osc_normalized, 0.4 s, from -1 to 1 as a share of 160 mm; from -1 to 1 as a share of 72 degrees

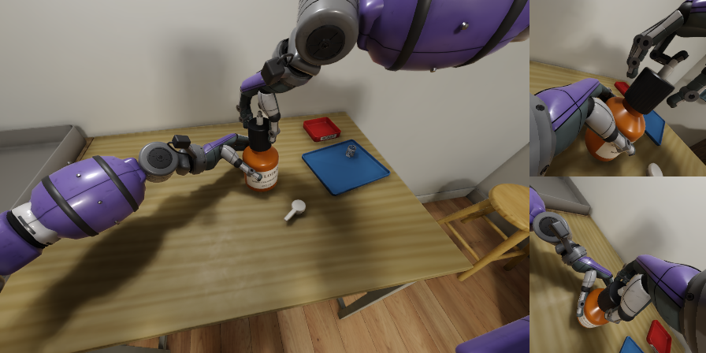R 529 -102 164, 0 0 -100, 89 45 0, 57, tips 15 11 124, 24 82 125, 7 82 126, -10 40 66. L 536 -103 68, -36 -84 -40, -92 40 -1, 78, tips 15 6 125, 21 -87 126, 4 -88 126, -12 -87 122. Base. Head -15 48. Camera 183 -20 413, 64 -17 -74, -26 -97 0

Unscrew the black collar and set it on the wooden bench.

[0.005, 0.001, 0.002, 0.003, 0.001, -0.616, -0.19, 0.000, 0.000, 0.000, 0.000, 0.000, 0.000, 0.000, 0.000, 0.000, 0.000, 0.000, 0.000, 0.000, 0.000, 0.000, 0.000, 0.000, 0.000, -0.31, 0.000, 0.000, 0.000, 0.000, 0.000, 0.000, 0.000, 0.000, 0.000, 0.000, 0.000, 0.000, 0.000, 0.000, 0.000, 0.000, 0.000]
